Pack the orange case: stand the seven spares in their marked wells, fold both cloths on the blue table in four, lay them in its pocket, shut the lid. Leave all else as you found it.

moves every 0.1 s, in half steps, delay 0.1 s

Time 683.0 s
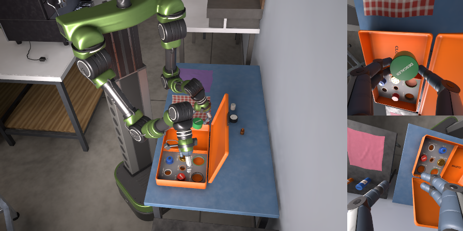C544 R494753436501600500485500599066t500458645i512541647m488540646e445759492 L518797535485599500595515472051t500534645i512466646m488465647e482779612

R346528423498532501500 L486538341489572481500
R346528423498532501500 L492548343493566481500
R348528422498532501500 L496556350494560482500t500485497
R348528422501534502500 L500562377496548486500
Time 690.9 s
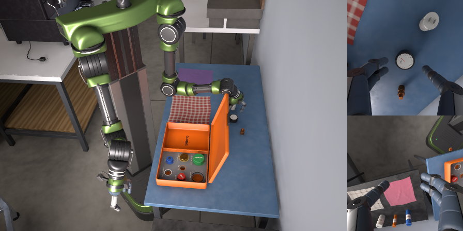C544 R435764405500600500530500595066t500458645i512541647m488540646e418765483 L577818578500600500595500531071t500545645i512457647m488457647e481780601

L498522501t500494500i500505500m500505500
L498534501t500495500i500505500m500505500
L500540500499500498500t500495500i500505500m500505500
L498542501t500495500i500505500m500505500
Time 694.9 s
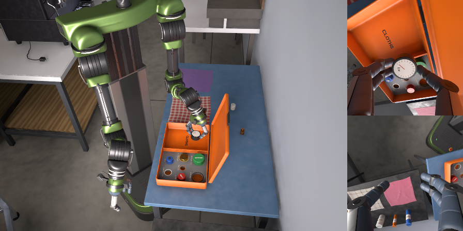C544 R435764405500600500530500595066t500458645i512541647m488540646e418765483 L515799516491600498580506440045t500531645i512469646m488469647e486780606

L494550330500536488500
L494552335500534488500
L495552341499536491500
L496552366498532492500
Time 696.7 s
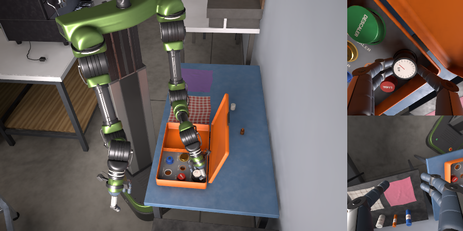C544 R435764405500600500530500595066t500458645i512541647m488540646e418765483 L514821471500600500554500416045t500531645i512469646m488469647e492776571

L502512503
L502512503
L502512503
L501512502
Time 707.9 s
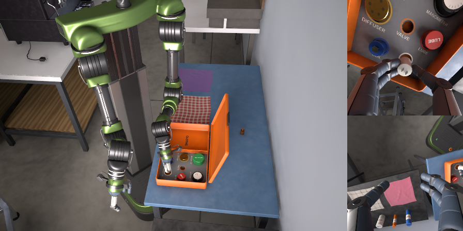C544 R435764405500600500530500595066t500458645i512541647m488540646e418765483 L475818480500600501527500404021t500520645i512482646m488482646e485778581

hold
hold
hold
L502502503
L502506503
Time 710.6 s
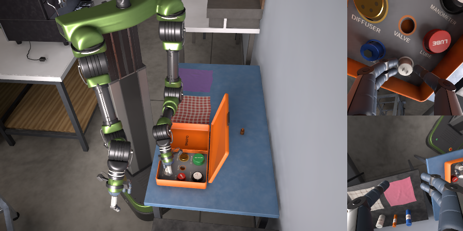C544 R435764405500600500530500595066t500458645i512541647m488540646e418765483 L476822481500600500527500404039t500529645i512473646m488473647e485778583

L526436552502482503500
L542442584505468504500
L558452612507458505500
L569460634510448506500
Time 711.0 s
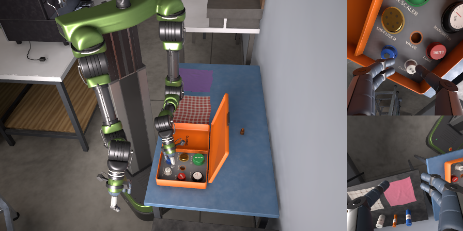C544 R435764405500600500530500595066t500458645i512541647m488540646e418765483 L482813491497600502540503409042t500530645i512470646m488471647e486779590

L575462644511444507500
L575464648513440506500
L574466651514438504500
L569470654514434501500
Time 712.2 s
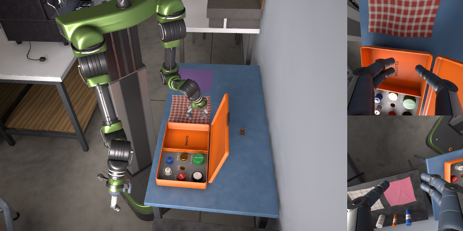C544 R435764405500600500530500595066t500458645i512541647m488540646e418765483 L519798555488598513599513494043t500530645i512470646m488471647e479776622

L610464593501418486500
L607472593495422484500
L607482588488430484500
L615498581482446485500
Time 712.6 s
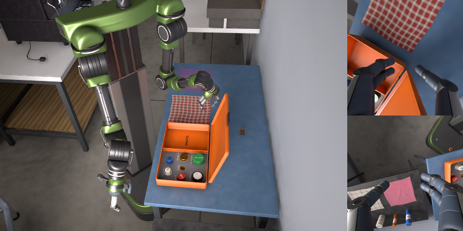C544 R435764405500600500530500595066t500458645i512541647m488540646e418765483 L539792571490599506591507541043t500530645i512470646m488471647e474778612

L620514571478464485500
L620528559477486484500
L616540548476504482500
L604546535476518479500
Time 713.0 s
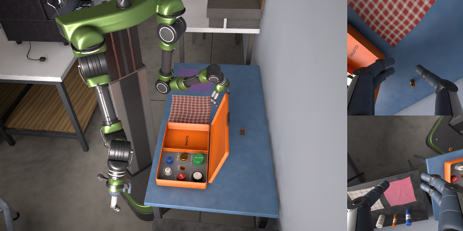C544 R435764405500600500530500595066t500458645i512541647m488540646e418765483 L555795579496600494585507553043t500530645i512470646m488471647e473778606

L588548523478524478500
L572546512482528478500
L558540503486526480500
L545532485489526485500
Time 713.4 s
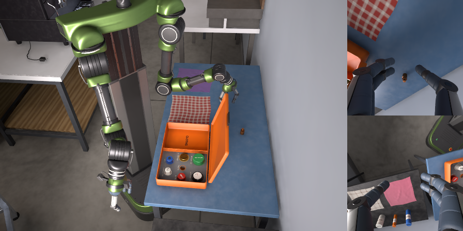C544 R435764405500600500530500595066t500458645i512541647m488540646e418765483 L570803582505598482592503539043t500530645i512470646m488471647e472778602

L537524464491528492500
L542524429488540495500
L550528399486552496500
L554534383484562496500
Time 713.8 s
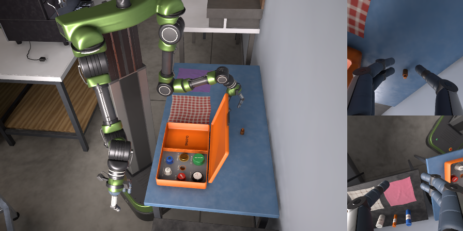C544 R435764405500600500530500595066t500458645i512541647m488540646e418765483 L577807573504597475598501520043t500530645i512470646m488471647e477779601

L555536380481562495500
L545532390484546496500
L532526407487528498500
L517530434493510500500
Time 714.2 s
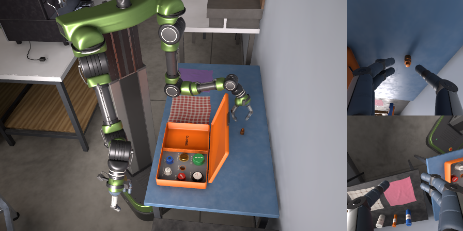C544 R435764405500600500530500595066t500458645i512541647m488540646e418765483 L584813555497594467600500493043t500530645i512470646m488471647e488780599

L508532458
L502528480
L500516493
hold
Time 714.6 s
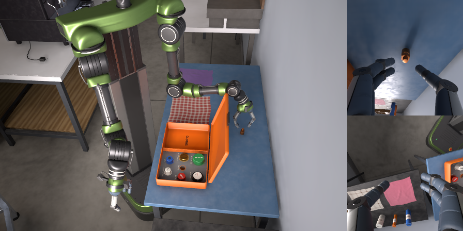C544 R435764405500600500530500595066t500458645i512541647m488540646e418765483 L586817550497594466600500491043t500530645i512470646m488471647e489780598

hold
hold
hold
L498510501t500496500i500505500m500505500
L497522502
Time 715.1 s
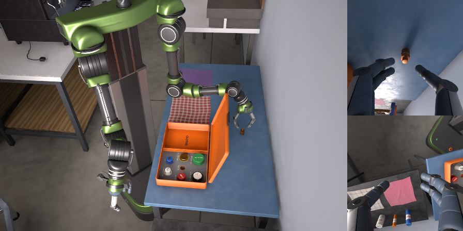C544 R435764405500600500530500595066t500458645i512541647m488540646e418765483 L586817549497594466600500492042t500530645i512470646m488471647e489780598

L497536502m500505500
L497540502t500496500i500504500m500505500
L498542501i500504500m500505500
L498538501t500496500i500504500m500505500
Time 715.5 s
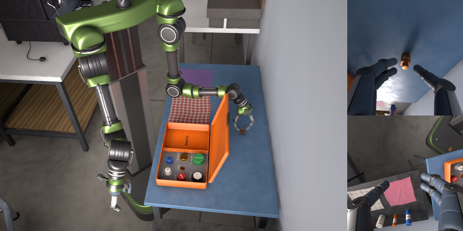C544 R435764405500600500530500595066t500458645i512541647m488540646e418765483 L585823549497594466600500492032t500525645i512476646m488477647e488780598

L498526501t500496500i500504500m500505500
Lt500496501i500504500m500505500
Lt500497501i500504500m500505500
Lt500496500i500504500m500505500
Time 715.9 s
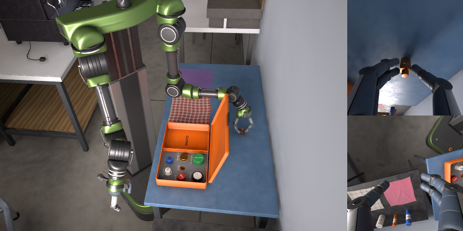C544 R435764405500600500530500595066t500458645i512541647m488540646e418765483 L585827549497594466600500492021t500521646i512481646m488483647e488780599

Lt500495500i500504500m500505500
Lt500499500i500504500m500501500
Li500504501
Lt500495498i500502499m500505498
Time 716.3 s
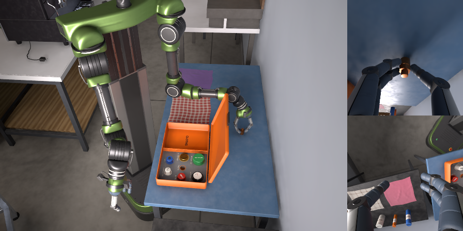C544 R435764405500600500530500595066t500458645i512541647m488540646e418765483 L585827549497594466600500492018t500520646i512484647m488484647e488780599

Lt500487495i500506497m500510496
Lt500484494i500509496m500512496
Lm500512496
Lt500487495
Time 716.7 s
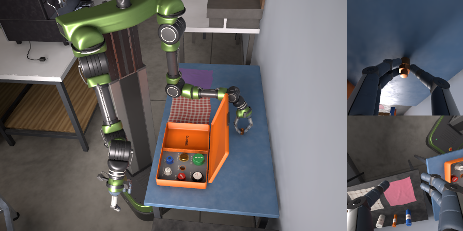C544 R435764405500600500530500595066t500458645i512541647m488540646e418765483 L585827549497594466600500492015t500517645i512485646m488485647e488780599

L499496503
L499478505
L499458510500502500500
L498448524499504498500
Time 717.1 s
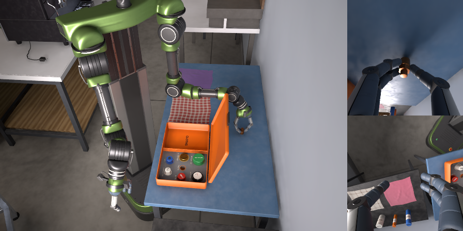C544 R435764405500600500530500595066t500458645i512541647m488540646e418765483 L585825550497594466600500491015t500517645i512485646m488485647e488780599

L495446540501506497500
L486450559504496500500t500486495i500511496m500514495
L475452572508480502500t500484494i500513495m500516494
L460448590515462505500t500482492i500514494m500517493
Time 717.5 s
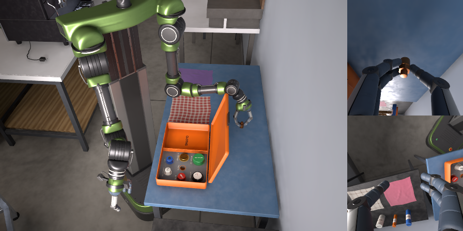C544 R435764405500600500530500595066t500458645i512541647m488540646e418765483 L584818556498594467600499491015t500517645i512485646m488485647e487780599

L449444606517446506500
L441438618519436505500
L440436619519432505500
L447444603515442503500
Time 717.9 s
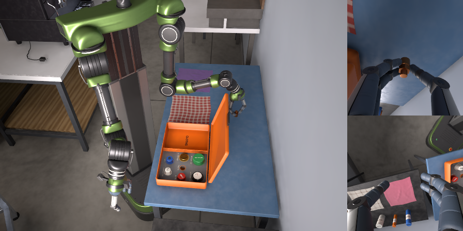C544 R435764405500600500530500595066t500458645i512541647m488540646e418765483 L576808575504597477597502524014t500516645i512485646m488486647e476779601

L458456578513454502500
L460468546508464507500
L457474518505470513500
L450478494504474519500
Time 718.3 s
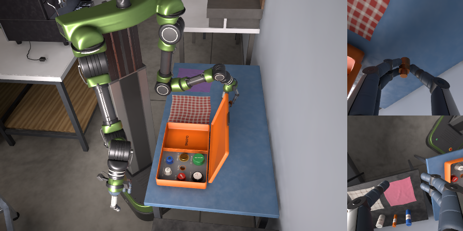C544 R435764405500600500530500595066t500458645i512541647m488540646e418765483 L569802584506598483589503546014t500516645i512485646m488486647e471778602

L444480475503478521500
L425478456501482525500
L404474438498488529500
L385466426495500531500
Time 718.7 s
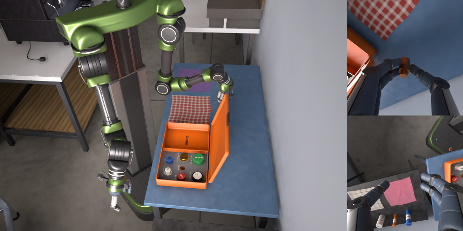C544 R435764405500600500530500595066t500458645i512541647m488540646e418765483 L560799580497599484583511554014t500516645i512485646m488486647e472778603

L375462417492512530500
L372470408491522524500
L377482400488526516500
L385498394489526509500
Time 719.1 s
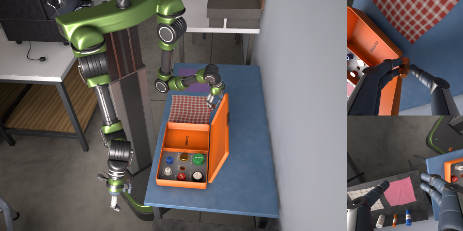C544 R435764405500600500530500595066t500458645i512541647m488540646e418765483 L540794566482597482583524549014t500516645i512485646m488486647e472778607

L394508390489526502500
L403516385487530498500
L410518377484538493500
L415520367480550489500
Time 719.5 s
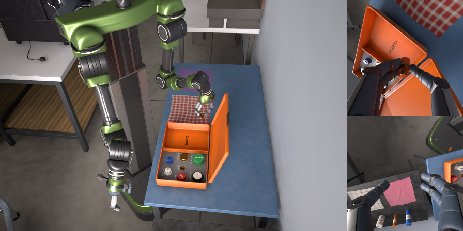C544 R435764405500600500530500595066t500458645i512541647m488540646e418765483 L522795546479596480591527532014t500516645i512485646m488486647e476778616

L420520359477560484500
L424526354475568480500t500483493i500514494
L427534351474568478500
L431542350475564477500
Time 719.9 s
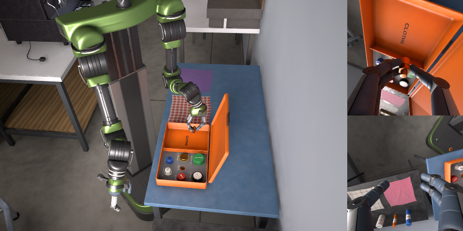C544 R435764405500600500530500595066t500458645i512541647m488540646e418765483 L511799523481595475598519498014t500516645i512485646m488486647e484778614

L434550351479560480500
L438552353482554481500
L443556359483548482500
L454556381486538485500
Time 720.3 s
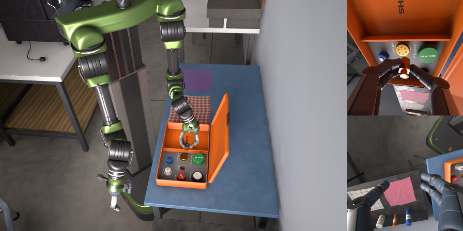C544 R435764405500600500530500595066t500458645i512541647m488540646e418765483 L501808500484595472594506467014t500516645i512485646m488486647e487780604

L464558410489528490500
L477558441494518494500
L487554466495512496500
L493538483
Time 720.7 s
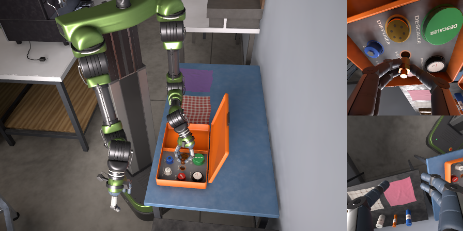C544 R435764405500600500530500595066t500458645i512541647m488540646e418765483 L496817488485594470589501455014t500516645i512485646m488486647e488780597

L497522495
hold
L499502503498500501500
hold
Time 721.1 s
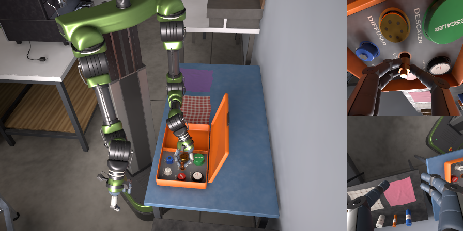C544 R435764405500600500530500595066t500458645i512541647m488540646e418765483 L496820487485594470589500454014t500516645i512485646m488486647e488780598

hold
hold
L499502503
L499506503
L499510503
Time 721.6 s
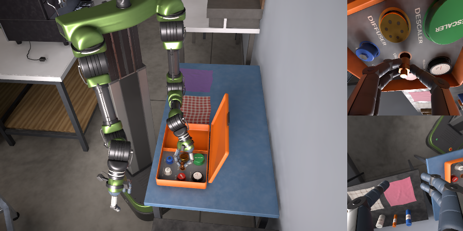C544 R435764405500600500530500595066t500458645i512541647m488540646e418765483 L496820487484594469589500454014t500516645i512485646m488486647e488780598

L499512503
L500512504
L500512504
L499512503
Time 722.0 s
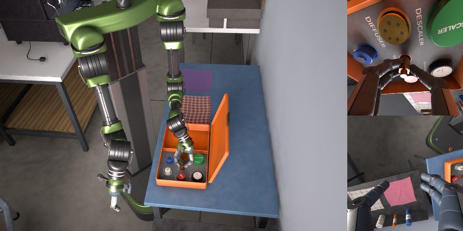C544 R435764405500600500530500595066t500458645i512541647m488540646e418765483 L496822487484594469589500454014t500516645i512485646m488486647e488780598

L499512503
L499512503
L499512503
L499512503
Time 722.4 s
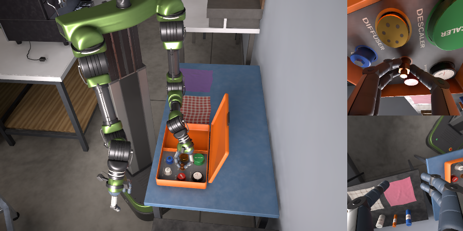C544 R435764405500600500530500595066t500458645i512541647m488540646e418765483 L496825487484594469589500454014t500516645i512485646m488486647e488780599

L499510503
L499508503t500484494m500518492
L501498502
hold
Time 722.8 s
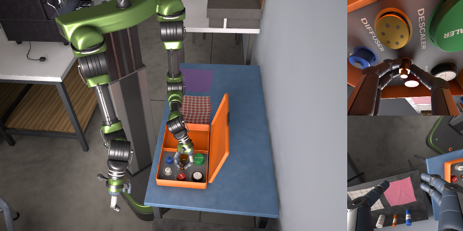C544 R435764405500600500530500595066t500458645i512541647m488540646e418765483 L495825487484594469589500454014t500517645i512486645m488486646e488780599

hold
hold
hold
hold
Rt500505500i500495500m500495500 Lt500488496i500509497m500512496
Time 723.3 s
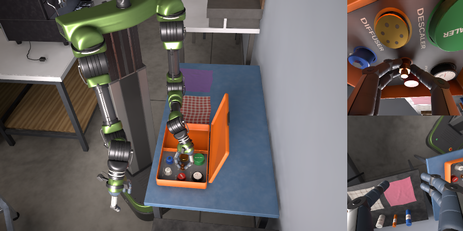C544 R435764405500600500530500595066t500458645i512541647m488540646e418765483 L496825487484594469589500454014t500517645i512486645m488486646e488780599

R501498506t500511500i500489500 L499496503t500496499i500503499m500504499
R509504523500494500500i500494500 Lt500501500i500499500m500499500
R520512546500488500500t500505500i500495500m500495500 Lt500502500i500498500m500498500
R537524583500480500500t500503500i500497500m500495501 Lt500503500i500497500m500497500
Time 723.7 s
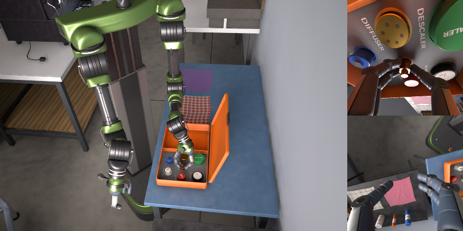C544 R436765407500600500527500596050t500467646i512534647m488535646e418766485 L496825487484594469589500454018t500519646i512484646m488484647e488780599

R552534613500472500500t500501500 L499494503t500504500i500496500m500495500
R563542637500466500500t500504499m500499500 L500478504t500513499i500486500m500485499
R568544648500464500500t500508498i500495499m500496499 L502458508t500511500i500488501m500487500
R569546654500462500500t500499500i500499500m500499500 L506444518502500499500
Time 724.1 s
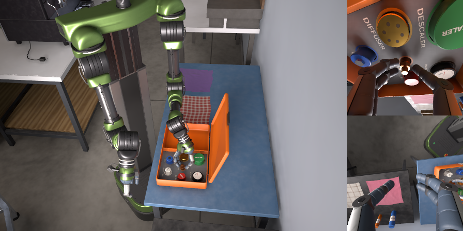C544 R445771426500600499511501599043t500471645i512531647m488531646e417773501 L496822488484594469589500454039t500529645i512474646m488473647e488780599

R569548654500462500500t500497501m500499500 L511438531505502497500t500502500m500496500
R569548654502462499500t500496501 L520446553509504495500i500498500
R569548654502462499500 L529456578511506491500
R569548654502460499500 L540460604515506489500
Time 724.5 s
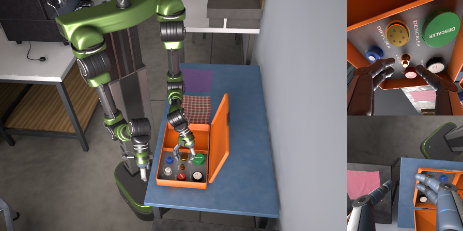C544 R457779450500600499490501600045t500469645i512530647m488531647e411778519 L498814494486595473588499453044t500531645i512470647m488470647e488780602

R569548654502460499500 L549458624516508488500
R569548654502460499500 L555456637519510489500
R571548653502462499500 L558458642521510488500
R571548653502462499500 L556460643522510487500
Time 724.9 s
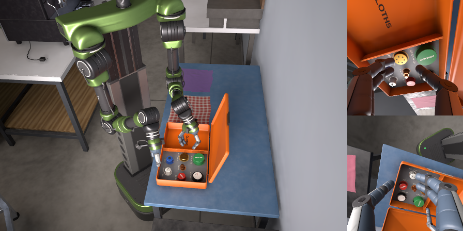C544 R468787475500600499469501595045t500469645i512530647m488531647e402780530 L507807515491598482586499449045t500531645i512470646m488469647e485778615

R570550651502462499500 L556460643522510487500
R567550651502462499500 L554462640521510488500
R565546643502462499500 L552464632521510488500
R554538621502468499500 L543470609517508490500
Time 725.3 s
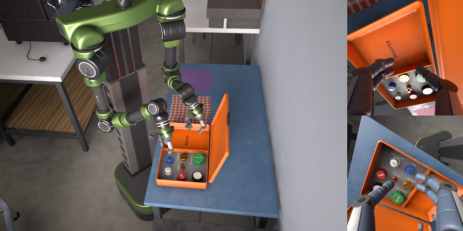C544 R479794498500600499450501587045t500469645i512530647m488531647e396780532 L516801537497600494583499444045t500531645i512470646m488469647e478775628

R542528591502476499500 L531476581514506492500
R525518555 L517486548
R513510527 L507492524
hold
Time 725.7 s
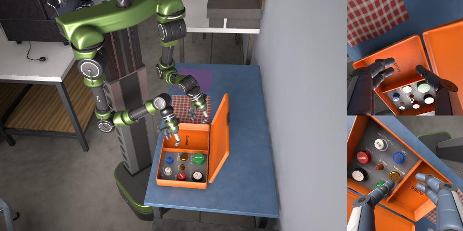C544 R484798510500600499441501581045t500469645i512530647m488531647e396780531 L520798548500600500581500442045t500531645i512470646m488469647e473772632

hold
hold
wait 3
R497500499 L499502498
hold
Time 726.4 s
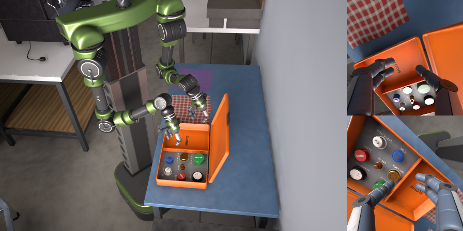C544 R485798510500600500441500581045t500469645i512530647m488531647e396780531 L520798548500600500581500442045t500531645i512470646m488469647e472772632

hold
hold
hold
L498498501 B499501501
B494506506
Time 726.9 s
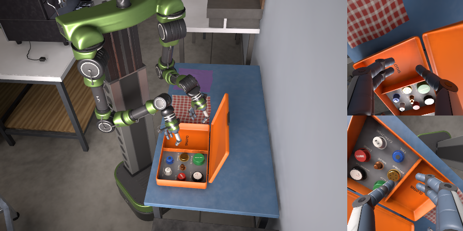C544 R484798510500600500441500581045t500469645i512530647m488531647e396780531 L521798548500600500581500442045t500531645i512470646m488469647e473772632

B487512512
R500498504 B480518518
B474524524
B469530530
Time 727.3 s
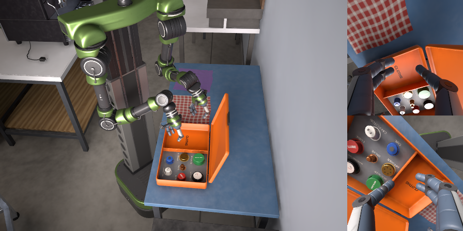C544 R489799523500600500437500578045t500469645i512530647m488531647e399780540 L523798563500600500584500446045t500531645i512470646m488469647e471772645

R500498504 B463534536
B458538540
B454541543
B452544546
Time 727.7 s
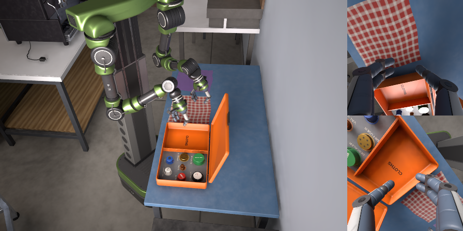C544 R497799553500600500429500570045t500469645i512530647m488531647e406780560 L526798597500600500590500456045t500531645i512470646m488469647e464772672

B449545548
B448546549
B447547550
B448547550
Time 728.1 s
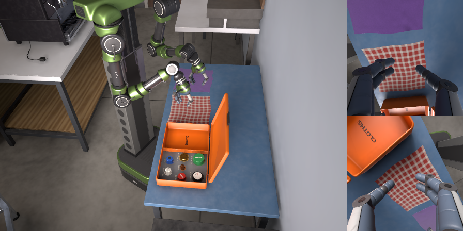C544 R501798588500600500420500560045t500469645i512530647m488531647e409780579 L524798635500600500595500468045t500531645i512470646m488469647e455772697

B449546548
B451543546
B454541543
B459537539
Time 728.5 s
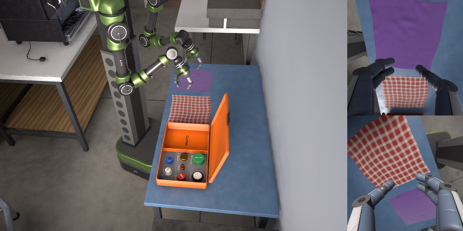C544 R500798631500600500412500547045t500469645i512530647m488531647e411780611 L515798681500600500599500483045t500531645i512470646m488469647e436772735

B464533534
B469528530
B475524524
B482518518
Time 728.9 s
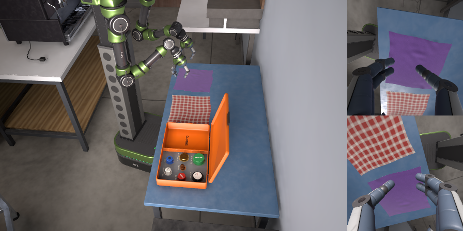C544 R496798656500600500408501539045t500469645i512530647m488531647e409780628 L507798707500600500600500492045t500531645i512470646m488469647e423772754

B488512512
hold
hold
hold
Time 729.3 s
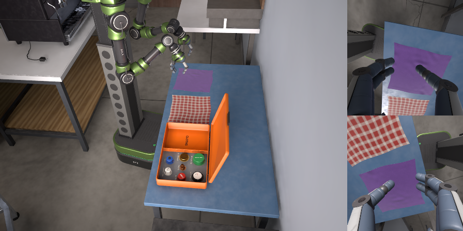C544 R494798662500600499407501537045t500469645i512530647m488531647e409780632 L504798713500600500600500494045t500531645i512470646m488469647e419772758

hold
hold
hold
hold
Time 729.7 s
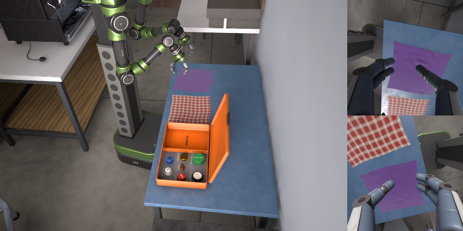C544 R495798661500600500407500537045t500469645i512530647m488531647e409780632 L505798712500600500600500494045t500531645i512470646m488469647e420772758

hold
hold
R510518496t500502500i500497500m500498500 L510518496t500498500i500502500m500503500
R524538495t500503500 L522538495m500502500
